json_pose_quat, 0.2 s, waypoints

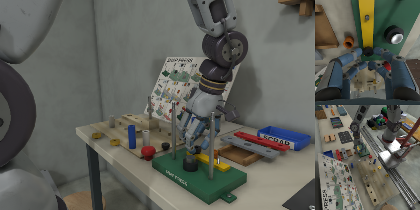R 724 72 875, -5 28 -96, -100 0 6, 25, tips 18 -19 146, 18 22 147, -18 8 143, -18 -9 143. Camera 325 -316 1104, 57 79 -22, 81 -59 -2
{"arm": {"position": [0.724, 0.072, 0.875], "rotation": [0.082, -0.695, 0.704, 0.120], "gripper": 0.025, "thumb": [0.018, -0.019, 0.146], "index": [0.018, 0.022, 0.147], "middle": [-0.018, 0.008, 0.143], "ring": [-0.018, -0.009, 0.143]}}

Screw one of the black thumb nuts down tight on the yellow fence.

{"arm": {"position": [0.724, 0.065, 0.875], "rotation": [0.062, -0.850, 0.503, 0.143], "gripper": 0.033, "thumb": [0.018, -0.024, 0.146], "index": [0.018, 0.025, 0.146], "middle": [-0.018, 0.021, 0.146], "ring": [-0.018, -0.020, 0.146]}}
